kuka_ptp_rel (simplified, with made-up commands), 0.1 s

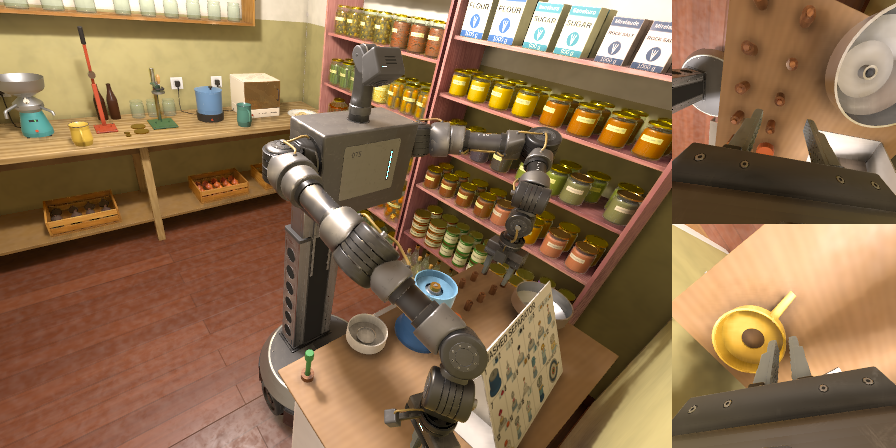R joints 89 7 -133 32 -63 35 52, 692 -276 929, 0 0 -100, -95 31 0, 16. L joints 102 41 -116 112 -70 2 75, 480 294 986, 0 0 -100, 100 9 0, 58. Torso joints 813. Base. Camera 817 -680 1685, -64 54 -55, 59 80 11

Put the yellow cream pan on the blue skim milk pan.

R: PTP_REL {A1 -1.22, A2 -0.51, A3 -0.72, A4 -1.40, A5 0.94, A6 0.50, A7 0.05}
